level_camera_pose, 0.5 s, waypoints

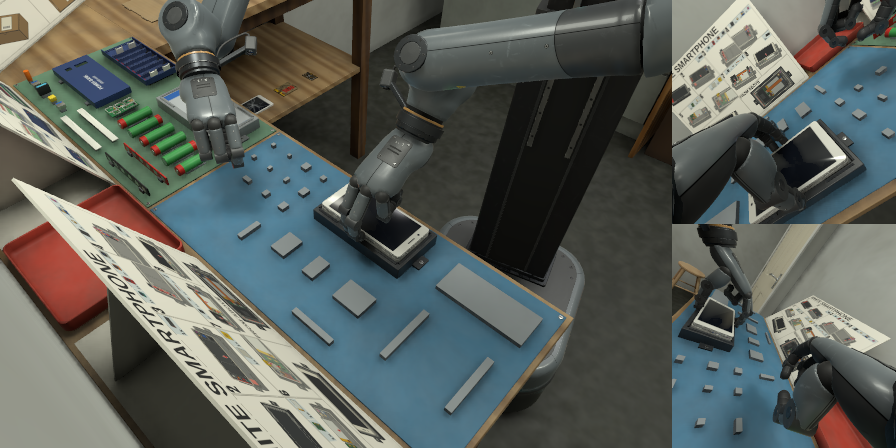R -164 534 608, 10 94 -33, 25 -34 -91, 6, tips 17 31 107, 25 62 109, 6 44 75, -13 40 67. L 52 565 532, -1 100 -2, 69 3 72, 69, tips 16 -3 124, 27 -88 125, 6 -88 125, -13 -42 57. Camera 604, 0 74 67, 100 1 0
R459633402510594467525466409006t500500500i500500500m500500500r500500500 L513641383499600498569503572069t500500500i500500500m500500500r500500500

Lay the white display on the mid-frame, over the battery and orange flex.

R459633402510594467525466409005t500501500r500500499 L513641383499600498570502572078t500504500i500494500m500494500r500501503
